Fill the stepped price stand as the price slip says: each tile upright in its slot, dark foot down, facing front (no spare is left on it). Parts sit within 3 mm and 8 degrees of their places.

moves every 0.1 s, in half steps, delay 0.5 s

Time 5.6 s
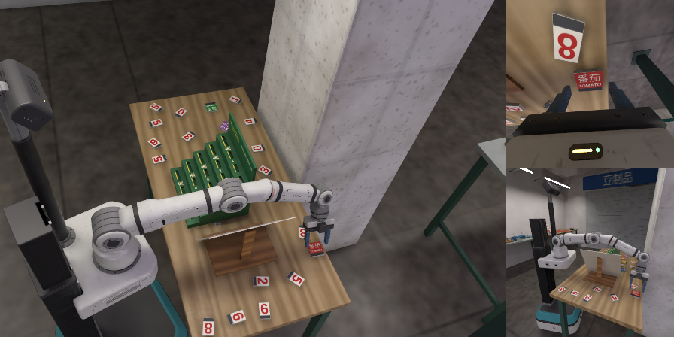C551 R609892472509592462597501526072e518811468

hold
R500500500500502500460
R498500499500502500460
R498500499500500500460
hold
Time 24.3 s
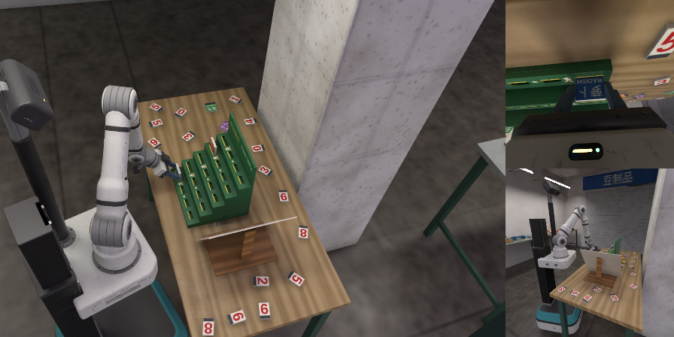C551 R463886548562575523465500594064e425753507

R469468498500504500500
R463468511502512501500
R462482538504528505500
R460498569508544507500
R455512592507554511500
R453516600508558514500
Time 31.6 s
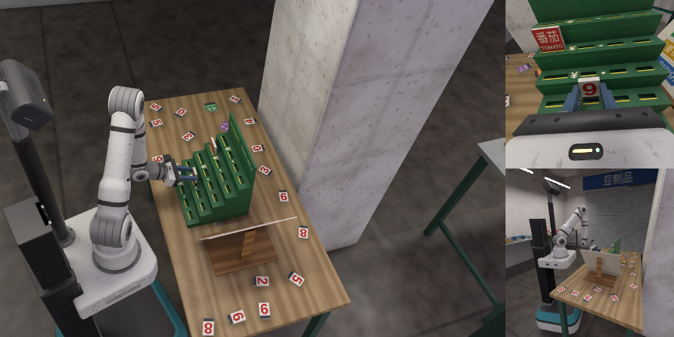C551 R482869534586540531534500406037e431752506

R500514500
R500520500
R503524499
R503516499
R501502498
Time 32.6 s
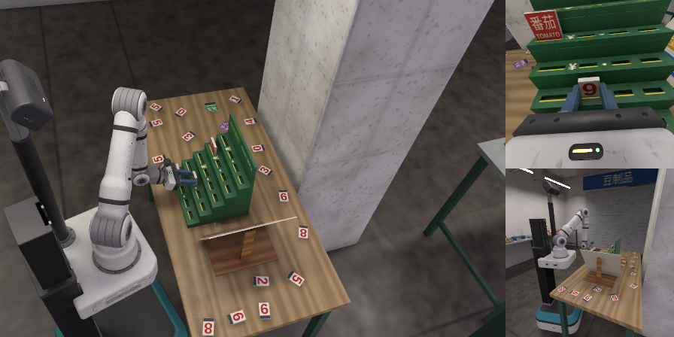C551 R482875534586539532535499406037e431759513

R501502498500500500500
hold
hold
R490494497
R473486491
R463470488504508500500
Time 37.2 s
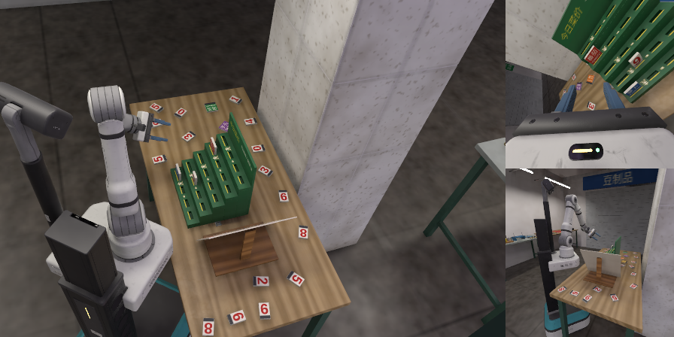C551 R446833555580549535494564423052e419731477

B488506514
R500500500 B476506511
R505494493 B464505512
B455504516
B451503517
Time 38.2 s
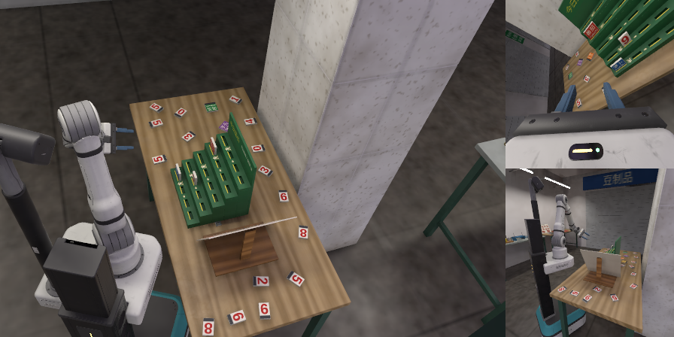C551 R421832537572549549508564424052e408731454

R500502502 B484500518
hold
hold
hold
hold
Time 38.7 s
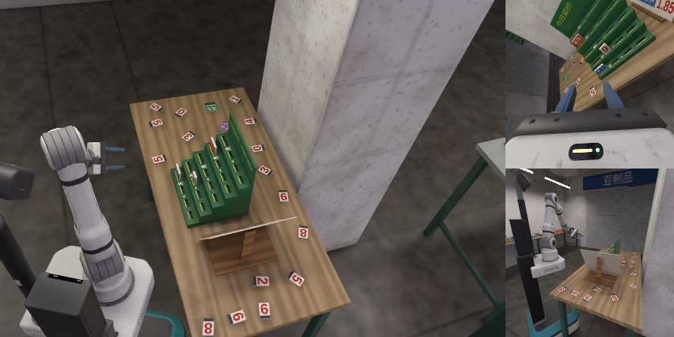C551 R417832514572549549508564424052e405731434

hold
hold
R500502502500502502500 B500500500
R507512513508512509500
R514526528516526517500
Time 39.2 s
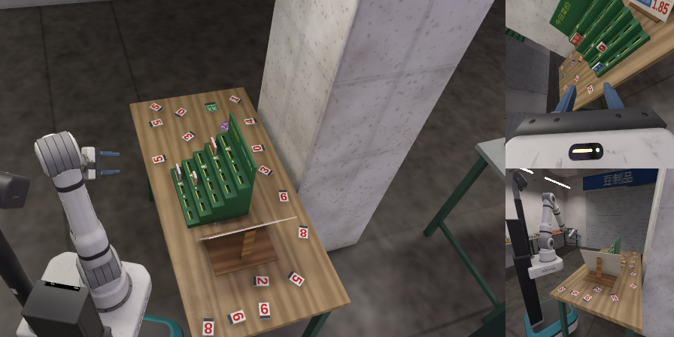C551 R414832512571549551510564424052e404731432

R522544549524544528500
R529558559532556536500
R532564565537560539500
R532566567539562539500
R530566567541562539500
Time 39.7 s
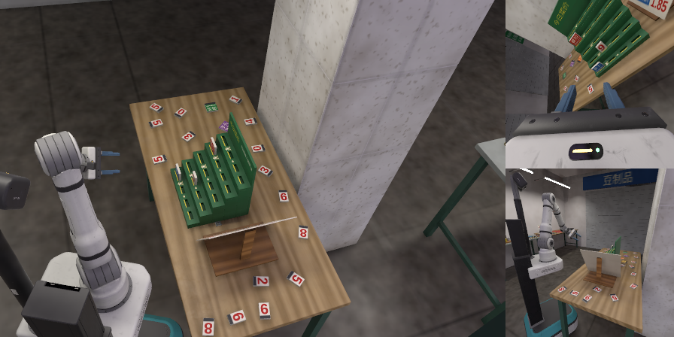C551 R415834514572550548502568426052e403732436

R528566568540562537500
R528566568540562537500
R528568568540562537500
R529568570540562537500
R527566572540564535500
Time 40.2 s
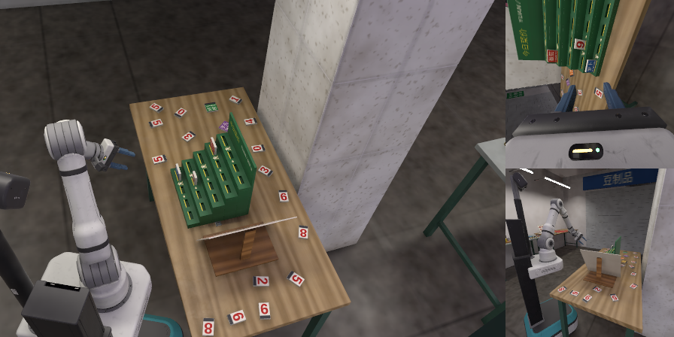C551 R423851530572564527446576465052e402744459

R527566572540564535500
R525566572542564534500
R527564572541564532500
R525560570539560531500
R520548557532548526500
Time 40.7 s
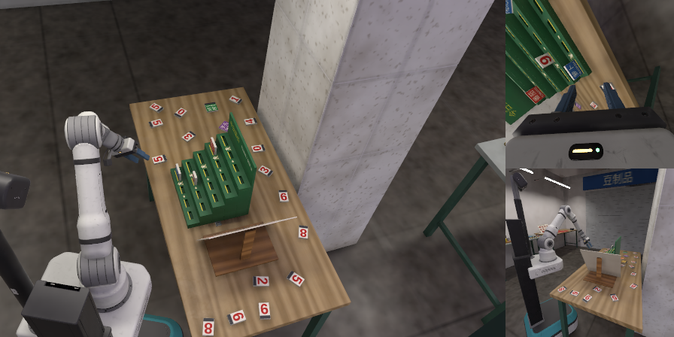C551 R431870549559579514422553533052e409758478

R514534540522534520500
R506516521512518510500
hold
hold
hold
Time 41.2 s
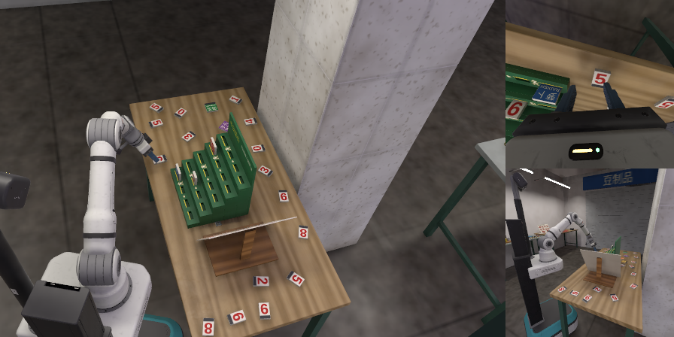C551 R437886567543589514445514583052e416771488

hold
hold
R500516500500500502500
R498534500499500504500
R500534500
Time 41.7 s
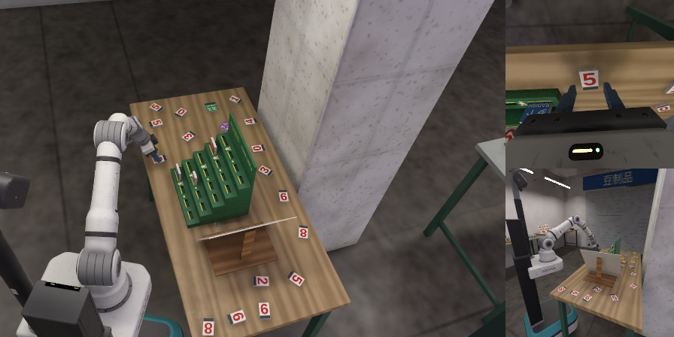C551 R439890572537591517459500591052e419776491

R500520500
R500508500
hold
R500500500
hold
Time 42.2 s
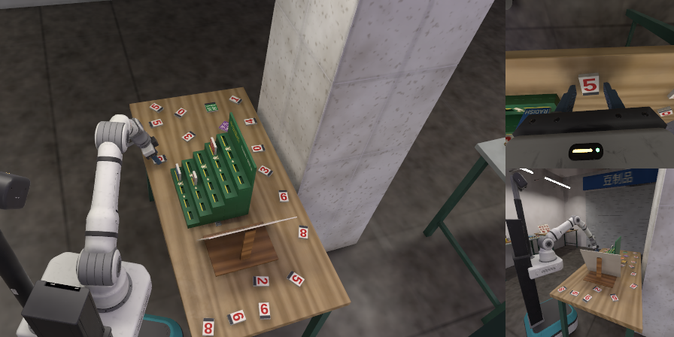C551 R439896572536592516459500591052e419779493

R500498500500498500460
R500498500500498500460
R500500500500500500460
hold
R500500498500500500460
R500498498500500500490
R500496500500500500490
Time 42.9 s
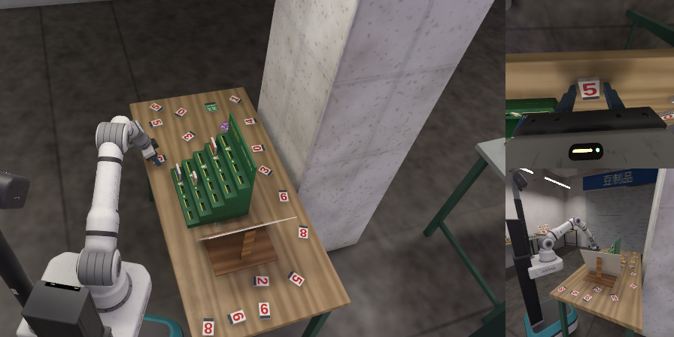C551 R439897573536592516458500591052e419780494

R500480500500500500490
R501462496498498498500
R502454479490488492500
R502454461481474486500
R504462438469458478500
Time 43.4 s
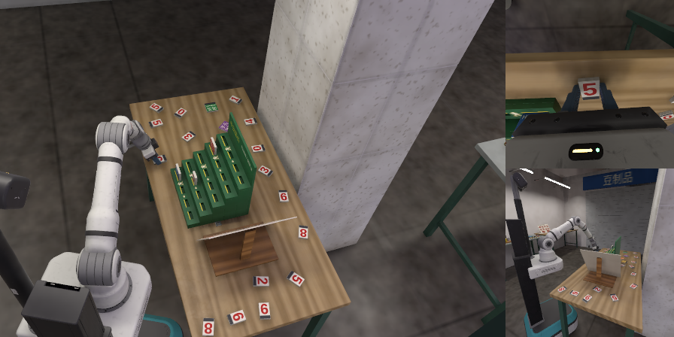C551 R439897572536592516458500591037e419780493

R508470419458446472500
R515476413453440471500
R519476414451440471500
R526476415449442472500
R530478416449442472500
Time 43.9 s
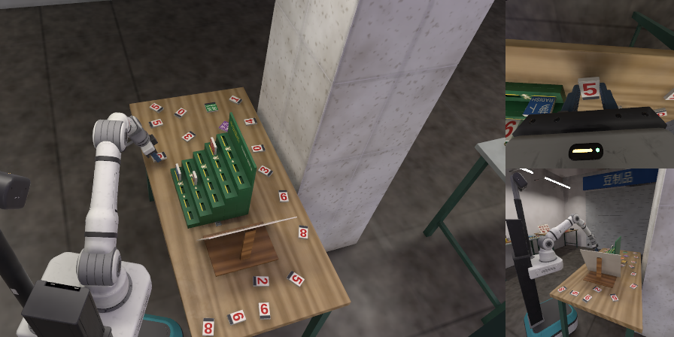C551 R439887567541591512447512584037e417770488

R536480417447442472500
R540478418447442472500
R545478421447444472500
R548478425447444472500
R551480430445444472500
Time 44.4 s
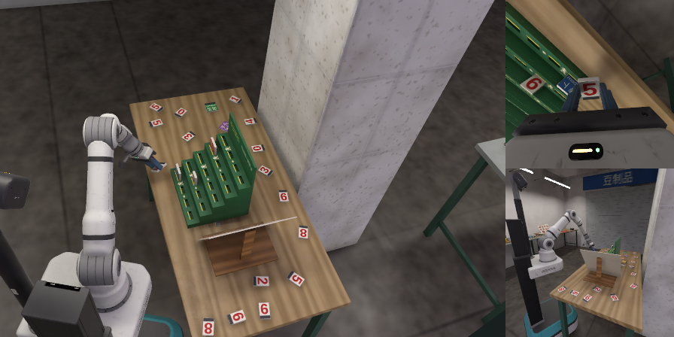C551 R444880544560580503423557529037e414761481

R553484432445446472500
R555490438445448470500
R555496442445448470500
R557504448443448471500
R555512450443448473500
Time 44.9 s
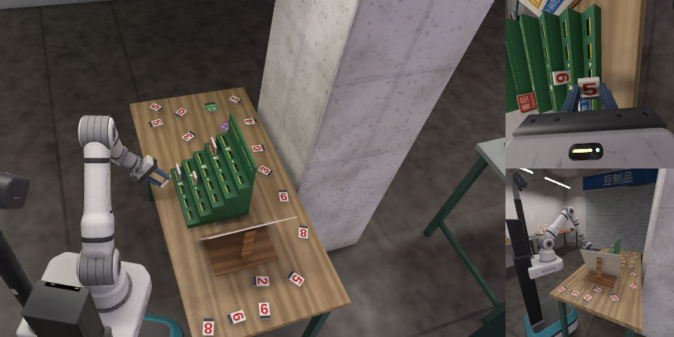C551 R456874523577563505444571457037e415754475

R552522457443450473500
R549526461446454474500
R539526470455462481500
R526522478469472486500
R514512489484486493500
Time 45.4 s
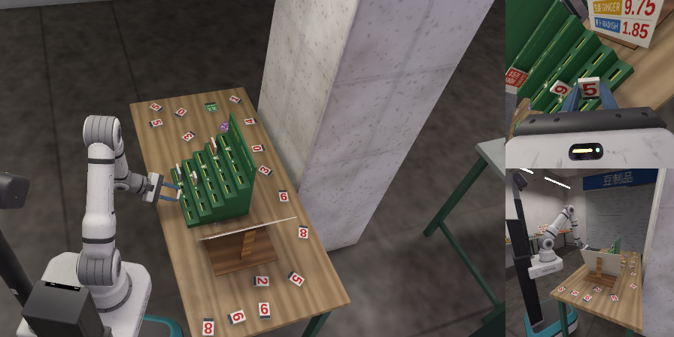C551 R471873507587547518496542409037e422755476

hold
R500498500500500500500
hold
R500500500
R498506500500500498500
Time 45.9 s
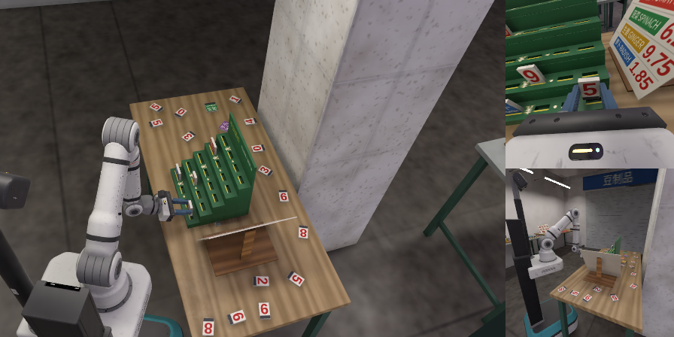C551 R482880499586540531534501406037e432763482

R498512502499500496500
R498514502
R498514500
R500514498
R500514500
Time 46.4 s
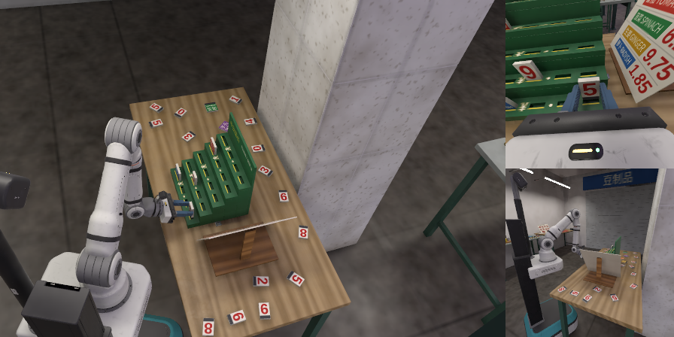C551 R482880499586540531534500406037e432762481

R500514500
R500514500
hold
hold
hold
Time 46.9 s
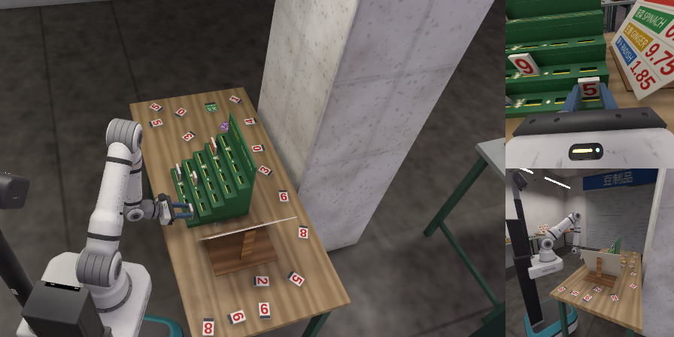C551 R482884499587539531534499406037e432768486

R500500500500500500515
hold
hold
hold
hold
hold
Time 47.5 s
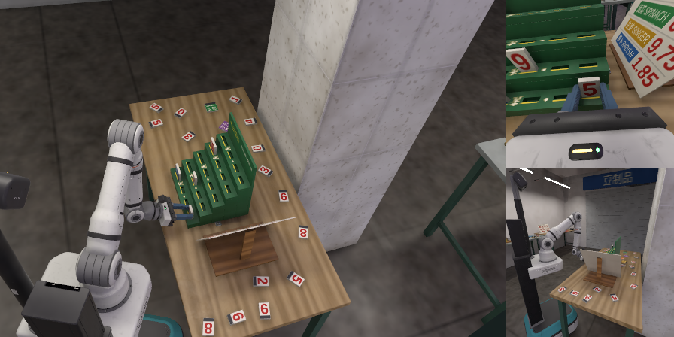C551 R482886499587539531534499406037e432770487

R491496496
R476488491
R467480478496506503500
R470472461493518506500
R480466441486534513500
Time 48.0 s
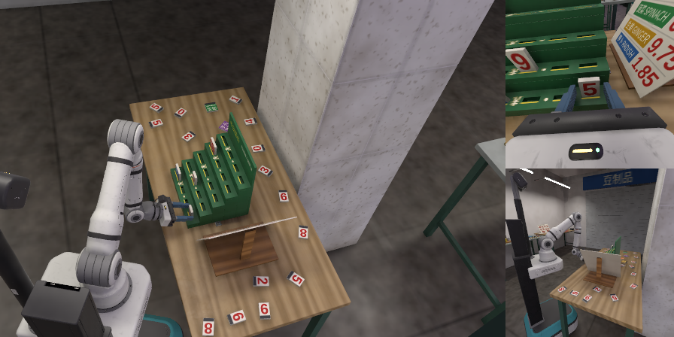C551 R482886499587539531534499406052e432770487

R486464419482548522500
R485466409484558530500
R484468409485560538500
R484468409488560541500
R487464407490560543500
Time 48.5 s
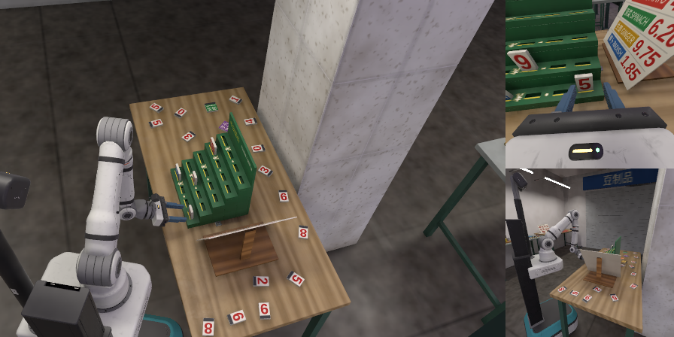C551 R475880491588544517522495403052e423760481

R490460402490560543500
R491460398491560545500
R490464394493558546500
R489466394496558548500
R489472398504556548500
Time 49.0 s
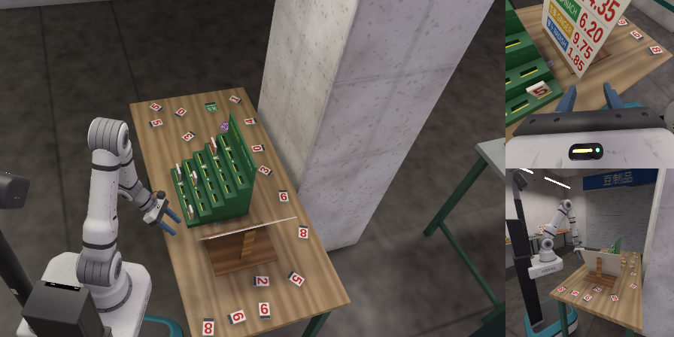C551 R471871466564570468473481406052e429741457

R495478405512554549500
R502486410519552541500
R511498416523550532500
R518508419528546525500
R529518421532546516500
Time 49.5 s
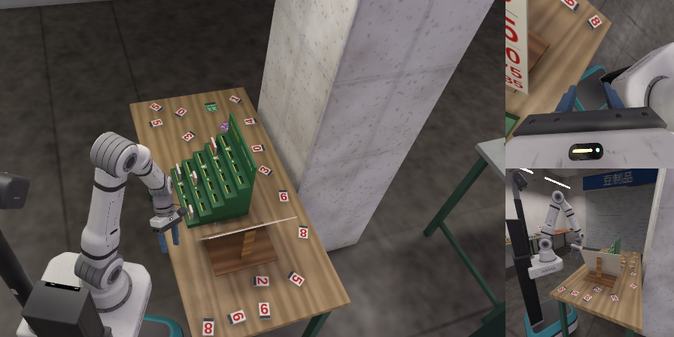C551 R469861438505584446441459430052e440731431

R537528423536546507500
R552544426538546496500
R569558431538546486500
R584566434534544477500
R593570436529542472500
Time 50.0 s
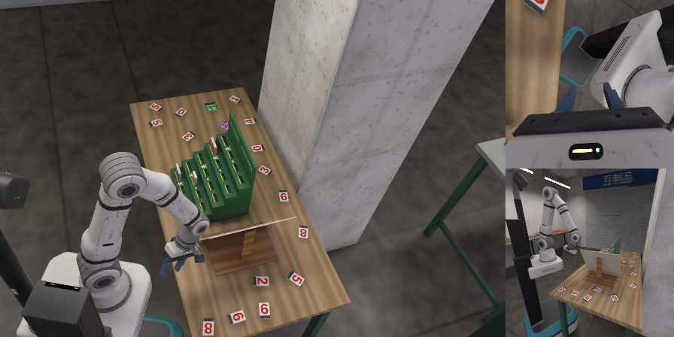C551 R473862415461589477427454449052e449730414

R593572438525540470500
R590572441521538471500
R572558451516532476500
R550540465511524483500
R527522482506514491500
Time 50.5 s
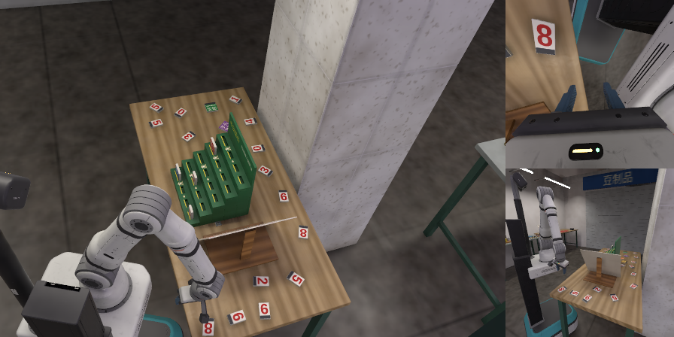C551 R492877397473593524406480473052e468738393

hold
R502500498
hold
R500502500
R498516498500500498500
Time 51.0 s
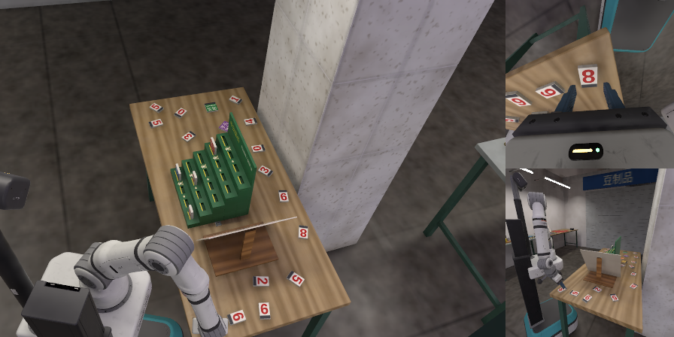C551 R508890387497591540400499496052e479748378

R495530495497502496500
R495530495
R498522498
hold
hold
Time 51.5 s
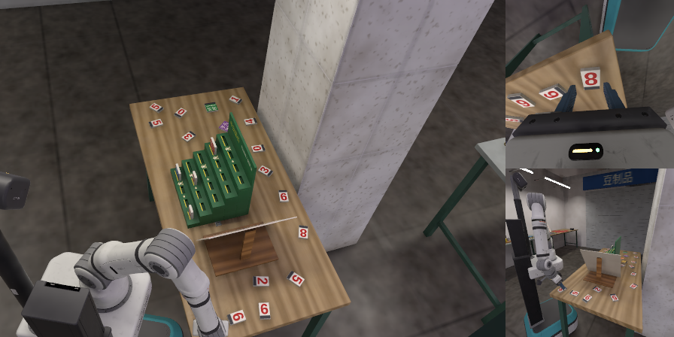C551 R509891386499591541400500497052e480749377

R500500500
hold
R500500500500500500460
R500500500500500500460
R500500500500500500460
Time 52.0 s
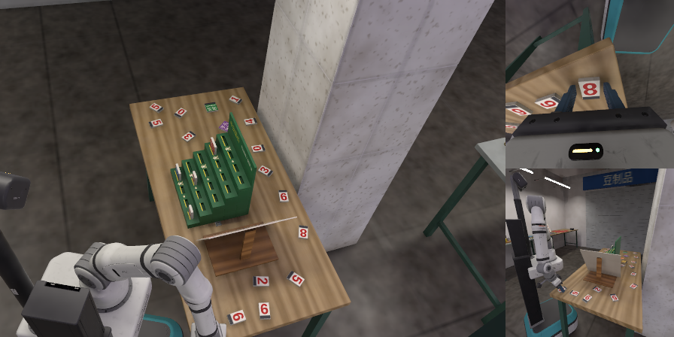C551 R508897386500592540400501498052e483753374

R500500500500500500460
R500500500500500500490
R500500500500500500490
R500496500500500500490
R500482500
R496462503500498502500
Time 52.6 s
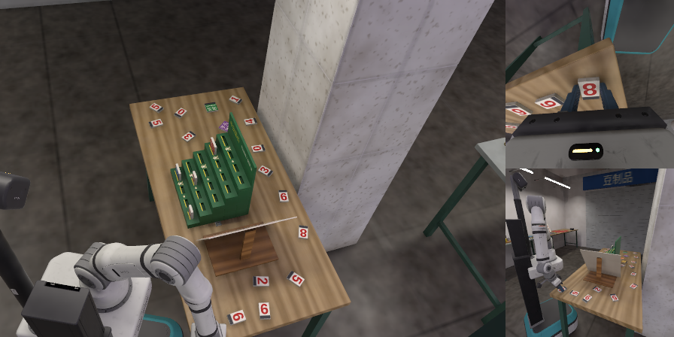C551 R508897386500592540400501498037e483753374

R477446515497490507500
R453436530493480514500
R430432545486466521500
R411434555479456529500
R407436562473452530500
R411434565469450527500
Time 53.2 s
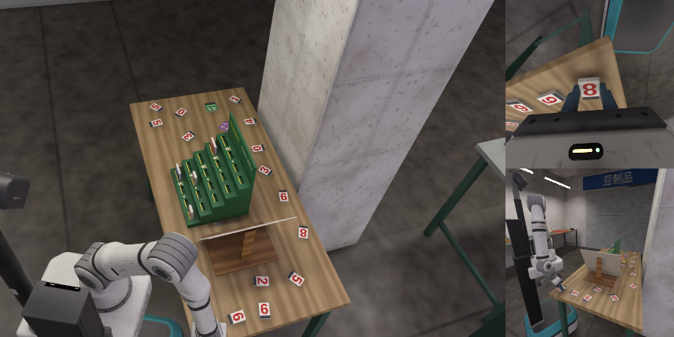C551 R508893386500592540400501497037e481750376

R422436569466450521500
R436442574464450515500
R449450578465452507500
R457458578467454499500
R466470583471456490500
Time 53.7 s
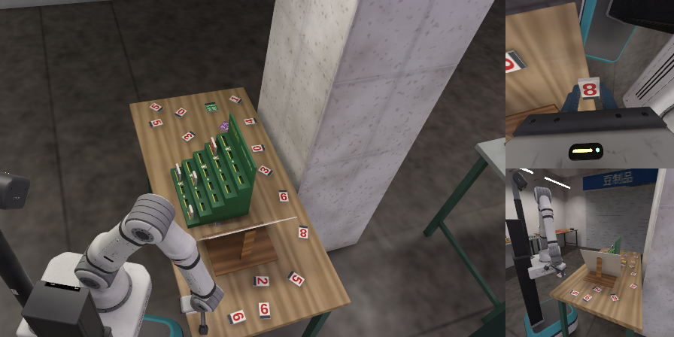C551 R486873400469594516410476464037e461734400

R480482590477454478500
R490492600484452471500
R495504613492452463500
R499514623500450459500
R498520629506450458500
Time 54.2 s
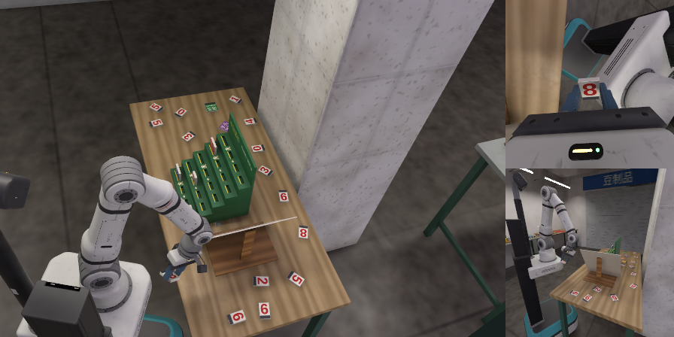C551 R472860418465589472432455442037e446729415

R494526632510450459500
R492530632512450459500
R494532630514450458500
R499534625516448458500
R504536620516448458500
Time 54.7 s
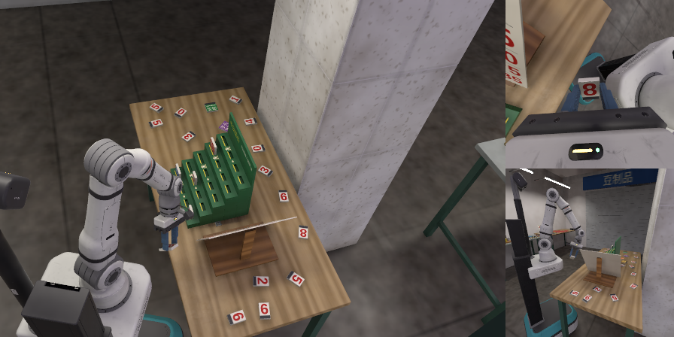C551 R469859450516588454452466419037e435730433

R509536614514448458500
R516538609514448458500
R527540601516450460500
R532538587515454462500
R529532563512464469500
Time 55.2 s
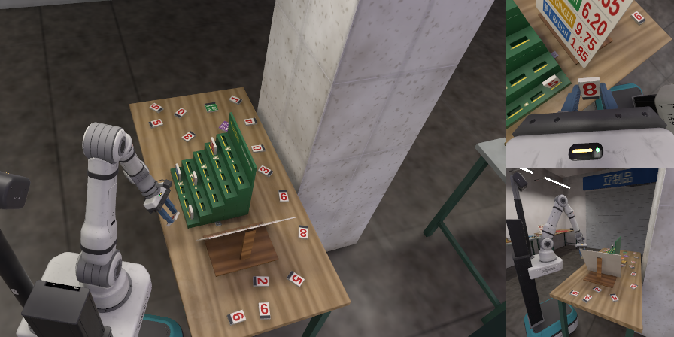C551 R468867484564575483486489402037e426740456

R522524536508474480500
R511512514504486491500
R505504503
hold
hold
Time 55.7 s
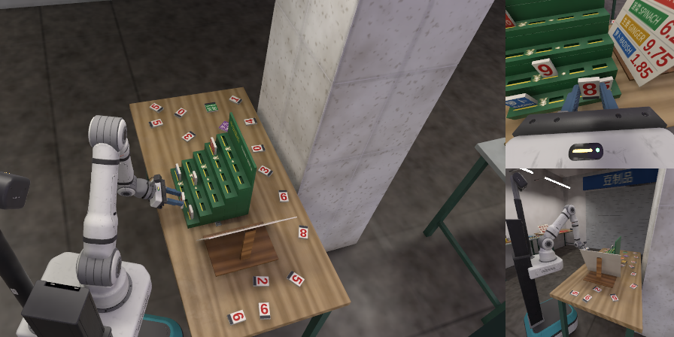C551 R474877510585547524528499404037e424759480

R500510500500500498500
R502516500
R502516502502500498500
R500512500
R500514500
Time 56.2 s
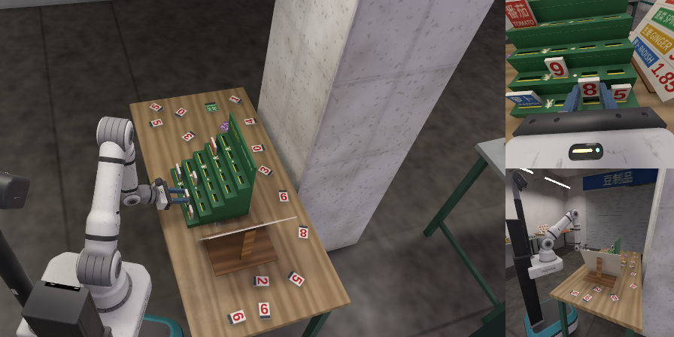C551 R476879513585540533536500407037e425763482

R500516500
R500516500
R500514500
hold
hold
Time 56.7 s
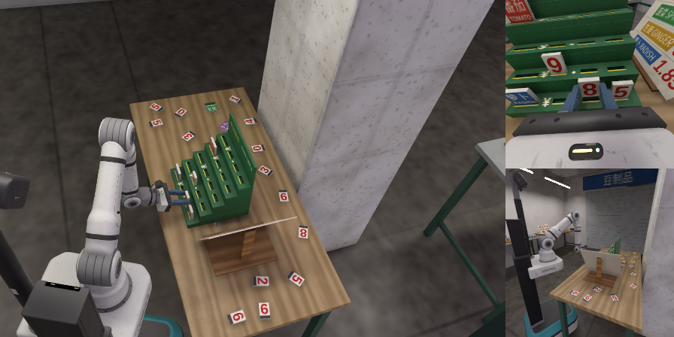C551 R476883513586539533536500407037e426767486

hold
R502504500498502500515
hold
R502502500
hold
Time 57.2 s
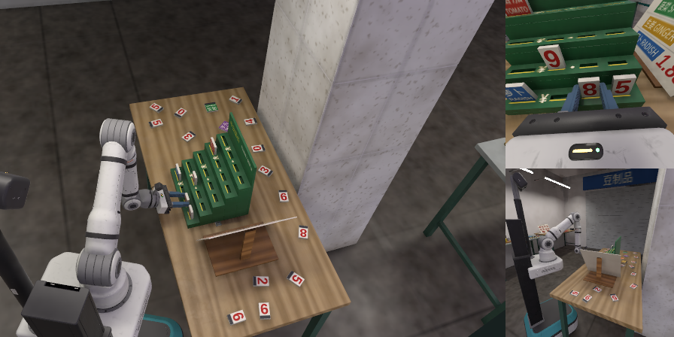C551 R476886513586539533536500407037e425770488

R491494496
R476488491
R471474486506506501500
R480458482515516503500
R502442479526532505500
R526426476536548505500
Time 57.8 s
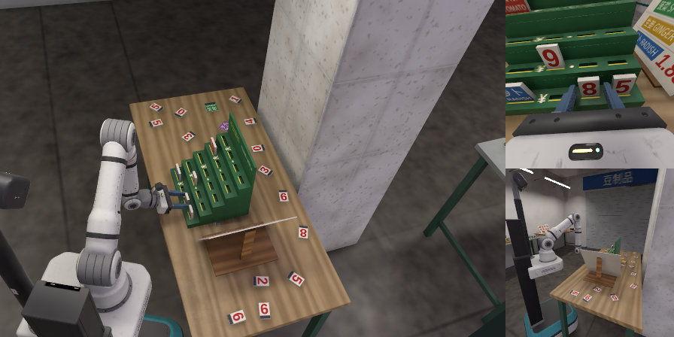C551 R477886513586539532535499406052e425770488

R541418471544558507500
R547420468547562509500
R548426466547564509500
R552432465545566509500
R556436464545566509500
